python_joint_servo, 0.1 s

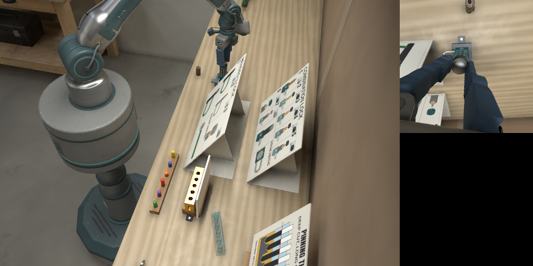R joints 8 47 92 1 41 63, 625 -85 130, 0 1 -100, 95 31 0, 29. Torso joints 304. Base. Camera -266 -1049 1200, 39 51 -77, 78 -62 -1
arm.servo_j([0.146, 0.817, 1.614, 0.014, 0.710, 1.094])
arm.gripper.move(0.029)
torso.move(0.304)
base.move(0.000, 0.000, 0.000)

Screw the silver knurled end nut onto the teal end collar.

arm.servo_j([0.156, 0.819, 1.614, 0.015, 0.704, 1.503])
arm.gripper.move(0.018)
